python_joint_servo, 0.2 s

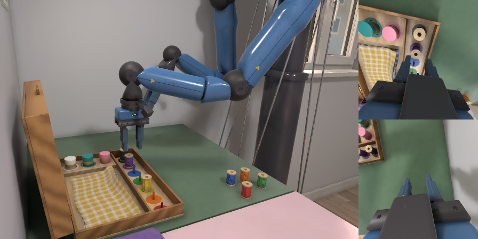R joints -2 -17 135 -1 -90 2, 410 -210 147, 46 0 -89, 0 -100 0, 38. L joints -21 26 75 0 -101 -69, 557 30 81, 0 0 -100, -100 0 0, 37. Torso joints 706. Base. Camera 814 795 410, -46 -84 -29, -88 47 5
right.servo_j([-0.028, -0.299, 2.349, -0.013, -1.576, 0.027])
right.gripper.move(0.038)
left.servo_j([-0.369, 0.456, 1.306, 0.003, -1.763, -1.203])
left.gripper.move(0.037)
torso.move(0.706)
base.move(0.000, 0.000, 0.000)

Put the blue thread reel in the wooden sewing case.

right.servo_j([-0.029, -0.300, 2.351, -0.014, -1.576, 0.028])
left.servo_j([-0.355, 0.401, 1.400, 0.003, -1.800, -1.216])
